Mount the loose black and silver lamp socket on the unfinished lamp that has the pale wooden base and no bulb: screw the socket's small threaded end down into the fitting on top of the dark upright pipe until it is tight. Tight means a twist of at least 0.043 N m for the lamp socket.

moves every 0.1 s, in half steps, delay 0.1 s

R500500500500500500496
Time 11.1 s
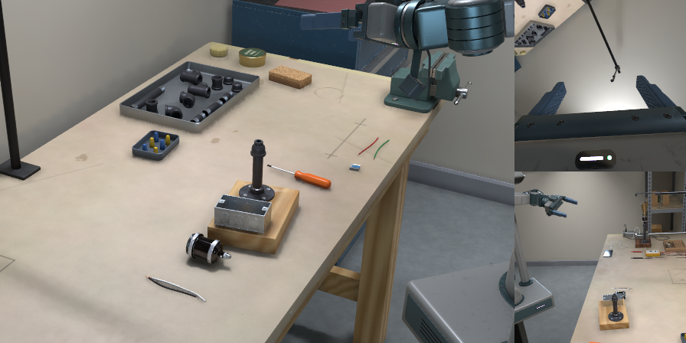C529 R531599543424526560435465433110e656582545

R498508504494502501500
R493520507486506501495
R485542515474512504500
R476564520461520505496
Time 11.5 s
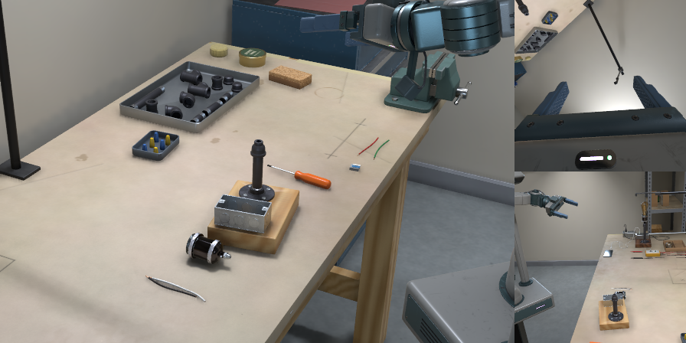C529 R530602545426529560433460437101e655582544

R470580525451524506500
R465586527445526507496
R467588527443526509500
R467588527443526507500
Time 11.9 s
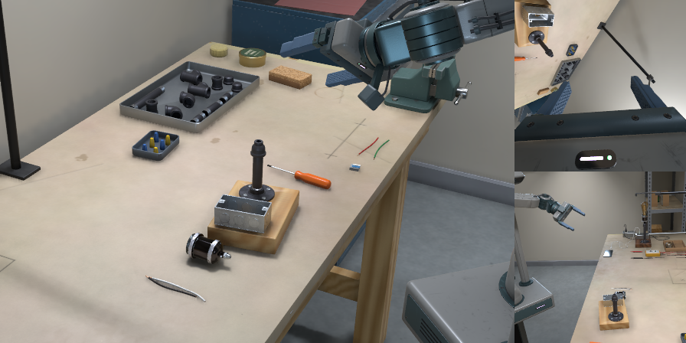C529 R523619550434548558428439468093e647580542

R468588525445530507500
R467586527449534508497
R468584525455540506500
R469582529461546505500
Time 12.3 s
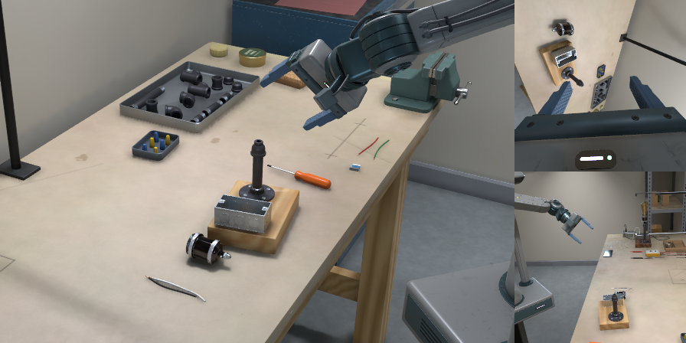C529 R516638556444565551429430511090e636580540

R471582528463550505500
R471582528465552505496
R472582526466552503500
R470582525466552503500
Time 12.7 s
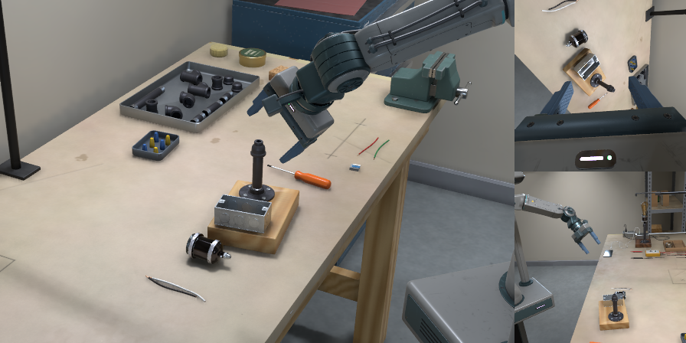C529 R510655562460577550444437553086e620581539

R470582525465552505500e420522499
R472580526465552505497
R470580521465550505500
R468580523464550503500
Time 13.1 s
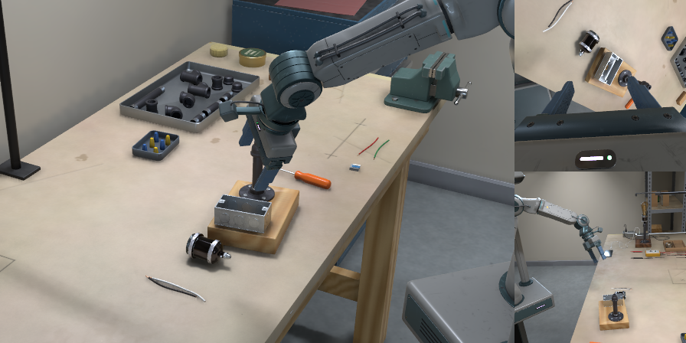C529 R504673567475588541472453584083e602586540

R468580523464550503500
R466580523465550505500
R462578523469548505500
R458576524472544504500
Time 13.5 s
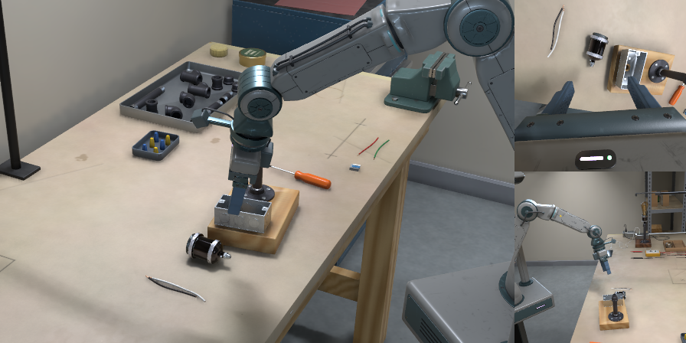C529 R497690572485596525507476597083e586593545

R456572526474538504500
R456568526476536504500
R462556521480528502500
R473540514486520503500
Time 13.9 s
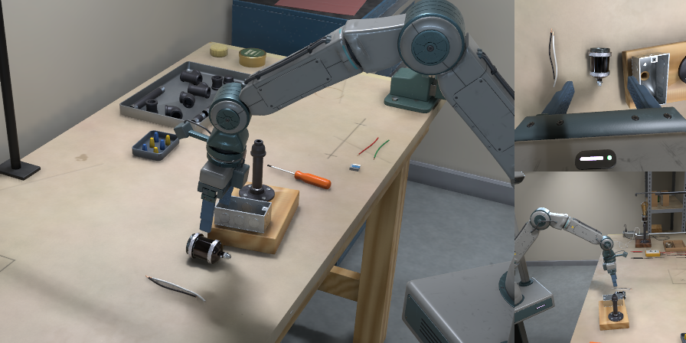C529 R488705577488599510535495593083e572604552

R485522507492512503500
hold
R500500500
hold
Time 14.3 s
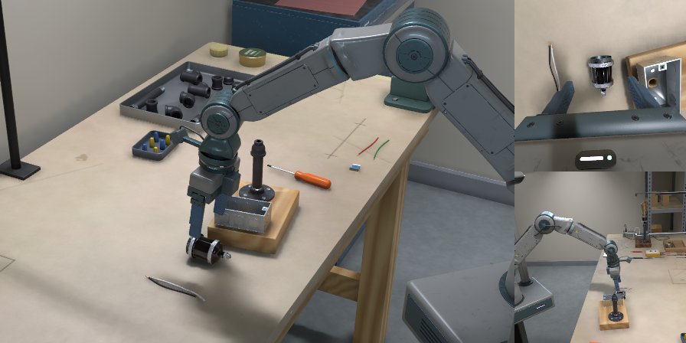C529 R485709579487599506542500591083e568609556

R500500500500498500483
R500506500
R502514502500500500490
R502530502
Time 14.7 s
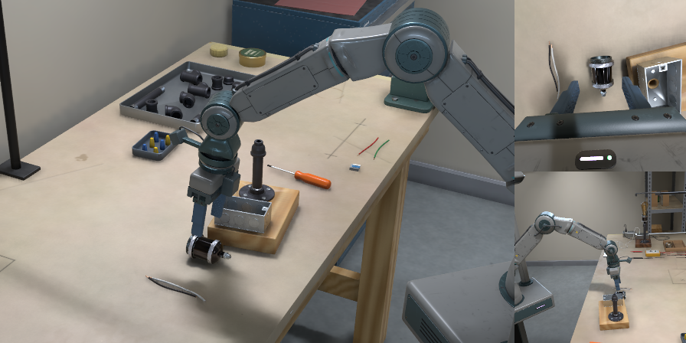C529 R485710579487599506541500591058e568609556

R502544504
R500554504
R498556504
R496550504
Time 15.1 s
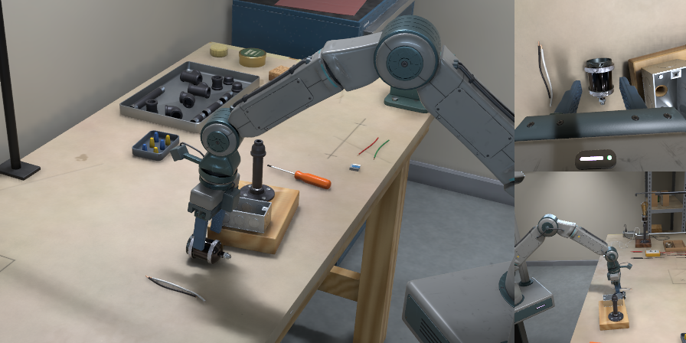C529 R485720579487599506542500591058e565613557

R496540502
R496528502
R498516502
R500506502
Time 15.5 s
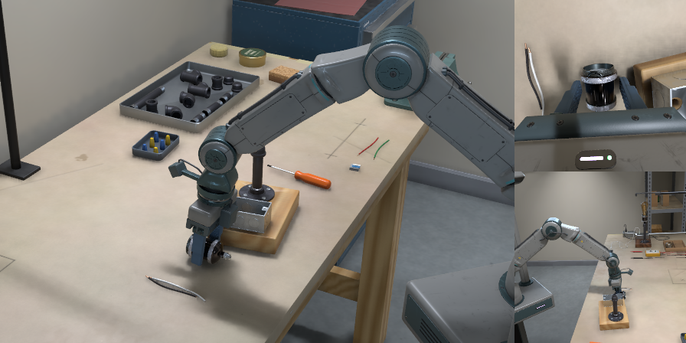C529 R484728580487599506542500591058e561617558

R500502500
R500500500500500498460
R500500500500500498460
R500500500500500500460
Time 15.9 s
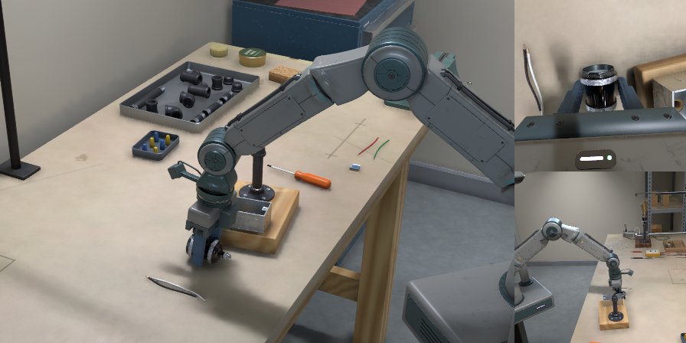C529 R484728580488599506542500591041e561618558

R502500500500500500490
R502500500500500500490
R500500500500500500490
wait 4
R500488500502500502500
R500474500503502506500
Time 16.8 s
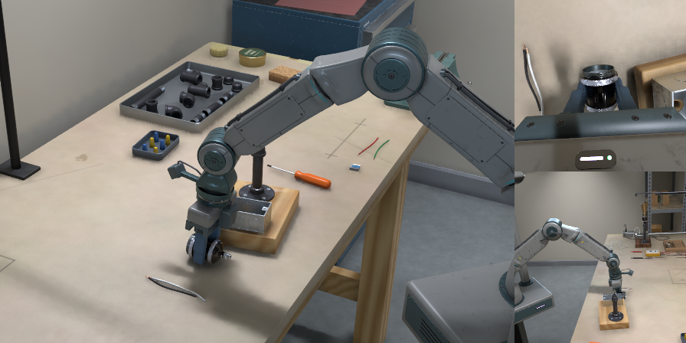C529 R484728580488599506542500591040e561618558

R502450504505502510500
R503434510507502515500
R506426525510502521500
R511426535514504527500
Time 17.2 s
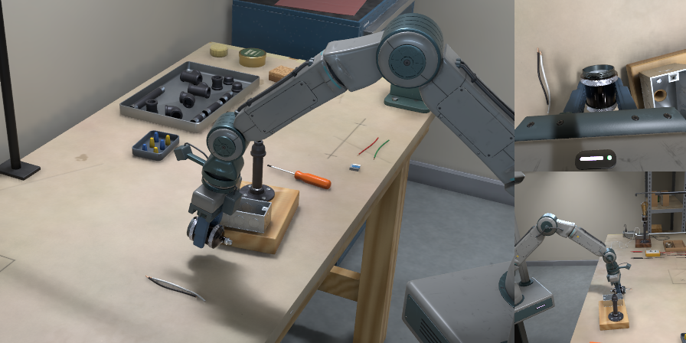C529 R484717581479597510543500590040e566612556

R516426544517506532500
R518426550519506534500
R520426552519504536500
R520426552517504536500
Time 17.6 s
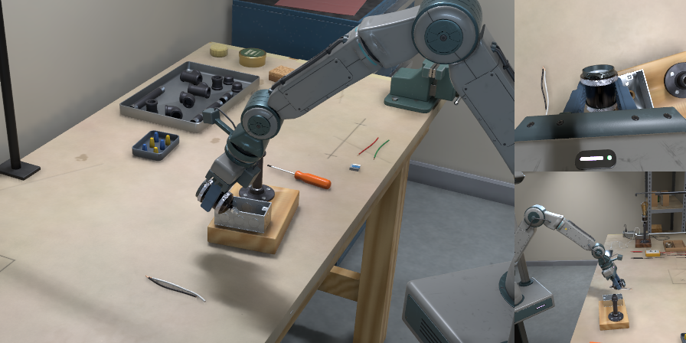C529 R487702591458588523546499589040e578600553

R520430550517504534500
R518436548517500534500
R514448543513494535500
R514458541511490535500
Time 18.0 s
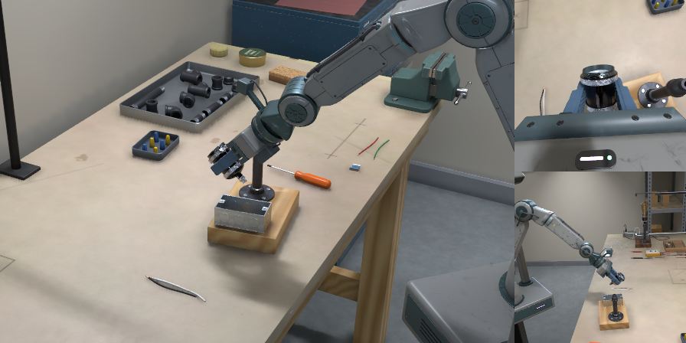C529 R491688601437571532546500589040e589592551

R515468537511486533500
R511472531511482533500
R511472529509480535500
R513472529509480535500
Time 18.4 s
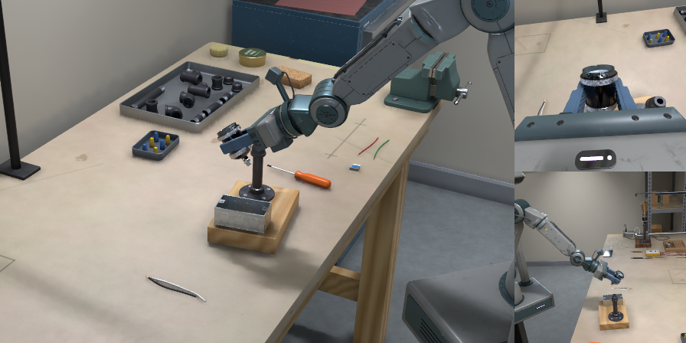C529 R493681608419551529536504593040e597590560

R513474529509480533500
R511472529509480533500
R515474531509482535500
R517474530509482535500
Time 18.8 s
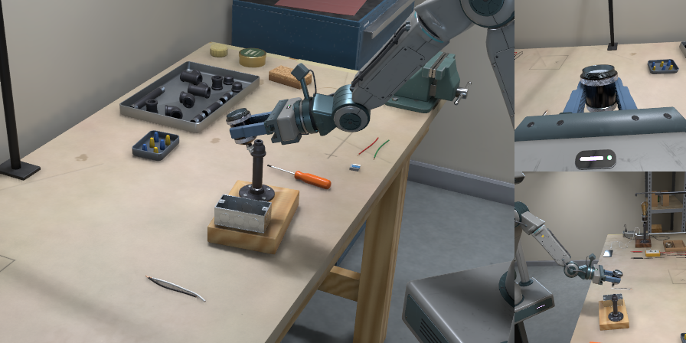C529 R496675614406528518521505598040e600591570

R517480534507482533500
R519488538507482531500
R522498542508484529500
R525504540508486525500
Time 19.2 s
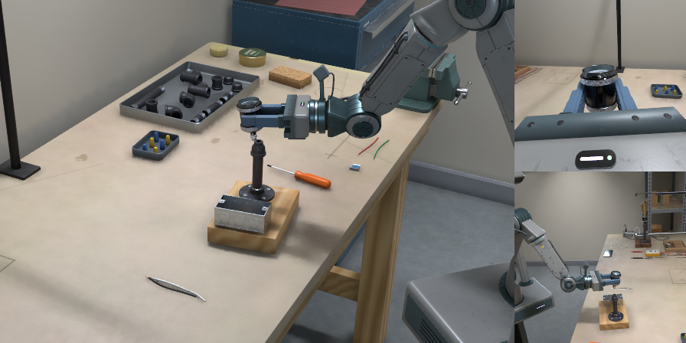C529 R500672621400505507507503600040e599597581

R519506532506490519500
R514504521503494512500
R507502509501496506500
hold
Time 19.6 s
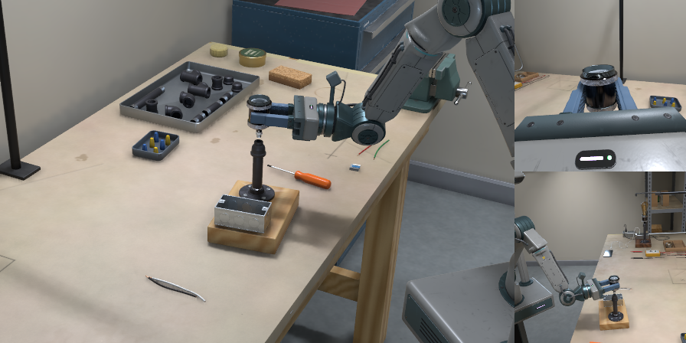C529 R504673627400493500500500600040e597604591

hold
hold
R500500498
R501502494500500502500
R501504492
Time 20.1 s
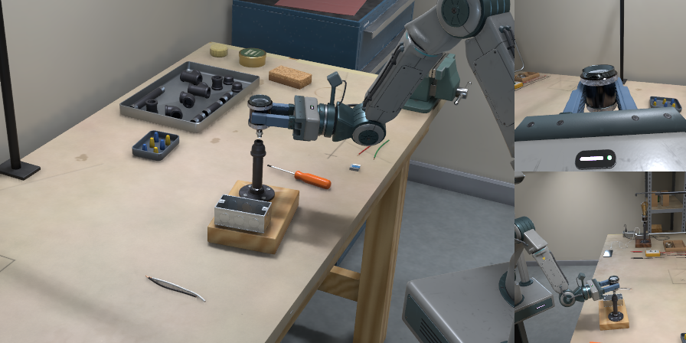C529 R504674627400492499499499600040e597604592

R500506496
R500506498
R500504500
R500502500
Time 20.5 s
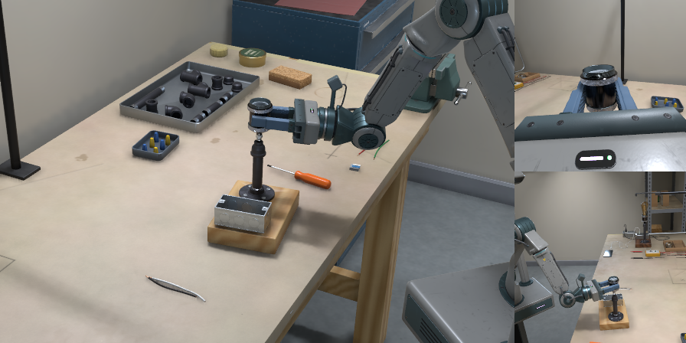C529 R504675626400492499499500600040e596605593

R500502500
hold
R500502500
R500502500
